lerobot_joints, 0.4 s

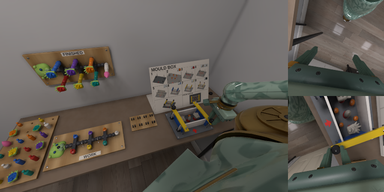R joints 71 120 -103 124 97 -63 143, 174 -535 89, 0 -1 -100, 87 -50 0, 26. L joints 13 117 -46 135 98 -50 130, 252 436 130, 1 -2 -100, -99 13 -2, 110. Torso joints 342. Base. Head -36 44. Camera 131 -48 582, 58 -42 -70, -59 -81 0
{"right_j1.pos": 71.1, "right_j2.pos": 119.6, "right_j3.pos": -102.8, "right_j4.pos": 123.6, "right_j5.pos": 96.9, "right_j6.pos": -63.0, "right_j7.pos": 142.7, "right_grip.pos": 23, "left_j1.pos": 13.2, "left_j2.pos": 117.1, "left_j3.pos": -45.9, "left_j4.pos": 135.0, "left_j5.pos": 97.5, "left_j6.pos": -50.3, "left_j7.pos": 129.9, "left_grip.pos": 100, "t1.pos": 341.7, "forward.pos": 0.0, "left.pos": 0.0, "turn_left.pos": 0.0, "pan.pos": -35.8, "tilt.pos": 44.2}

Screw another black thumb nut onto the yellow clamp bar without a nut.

{"right_j1.pos": 70.1, "right_j2.pos": 119.4, "right_j3.pos": -102.6, "right_j4.pos": 123.6, "right_j5.pos": 96.9, "right_j6.pos": -61.6, "right_j7.pos": 166.5, "right_grip.pos": 0, "left_j1.pos": 13.2, "left_j2.pos": 117.1, "left_j3.pos": -45.9, "left_j4.pos": 135.0, "left_j5.pos": 97.6, "left_j6.pos": -50.3, "left_j7.pos": 129.8, "left_grip.pos": 100, "t1.pos": 341.7, "forward.pos": 0.1, "left.pos": 0.1, "turn_left.pos": 0.0, "pan.pos": -35.8, "tilt.pos": 44.2}
